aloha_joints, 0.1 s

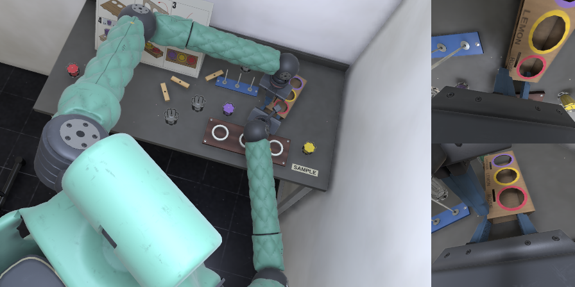R joints 23 7 -54 93 -12 -59 -136, 762 177 16, 76 24 -60, 31 -95 1, 54. L joints 61 41 -81 91 75 -83 -115, 768 211 46, -13 -4 -99, 28 -96 0, 0. Torso joints 869. Base. Camera 61 -101 1349, 31 22 -93, 76 -65 10
[1.061, 0.716, -1.422, 1.583, 1.307, -1.440, -1.998, 0.00, 0.410, 0.119, -0.945, 1.623, -0.207, -1.038, -2.381, 0.49, 0.869, 0.000, 0.000, 0.000]

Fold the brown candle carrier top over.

[1.057, 0.710, -1.425, 1.572, 1.303, -1.435, -2.003, 0.00, 0.411, 0.121, -0.941, 1.614, -0.177, -1.038, -2.386, 0.49, 0.868, 0.000, 0.000, 0.000]
